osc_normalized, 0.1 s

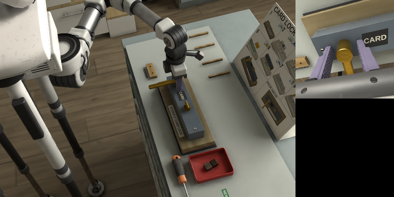R 607 1 960, -1 0 -100, 0 -100 0, 44. Base. Camera 374 -911 2013, 8 64 -77, 97 -24 -10

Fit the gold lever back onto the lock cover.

[-0.022, -0.001, 0.047, 0.000, 0.000, 0.000, 0.20, 0.000, 0.000, 0.000]
